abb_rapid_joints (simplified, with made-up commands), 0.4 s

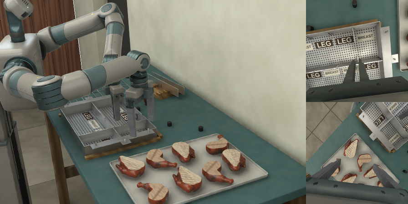R joints 114 65 -106 102 -79 94 -110, 560 -453 199, 0 0 -100, 56 83 0, 128. L joints 111 -5 -112 102 -72 63 116, 461 -140 95, 0 0 -100, 30 -95 0, 12. Torso joints 770. Base. Camera 491 -1890 929, 7 91 -40, 99 -10 -5
T_ROB_R: MoveAbsJ [114.3,65.4,-106.3,101.7,-79.4,93.7,-110.5], v10, fine, tool0;
T_ROB_R: g_MoveTo 128.0;
T_ROB_L: MoveAbsJ [111.3,-5.2,-112.2,101.7,-72.3,63.2,115.8], v10, fine, tool0;
T_ROB_L: g_MoveTo 12.5;
Set_torso [769.8];
Set_base [0.0,0.0,0.0];

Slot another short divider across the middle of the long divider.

T_ROB_R: MoveAbsJ [114.3,65.5,-106.3,101.7,-79.4,93.6,-110.6], v10, fine, tool0;
T_ROB_L: MoveAbsJ [110.0,12.2,-113.0,104.8,-74.9,68.0,81.3], v400, fine, tool0;
Set_base [-0.3,0.0,0.0];
